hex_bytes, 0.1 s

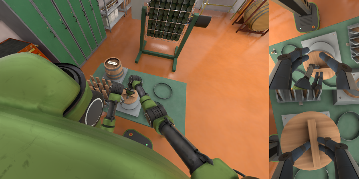R -59 816 422, -15 96 23, 34 -16 92, 16, tips 0 -16 145, 12 16 146, -12 16 146. L -130 739 316, 17 98 -14, -74 22 64, 26, tips 0 22 146, 12 -21 146, -12 -21 146. Base. Camera 1003, 0 86 51, 100 0 0

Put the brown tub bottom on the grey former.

80A8057FB800800800FD58007A682680084081A80084081A7F97E8813800800800CA5800800800800800800800800800800800800
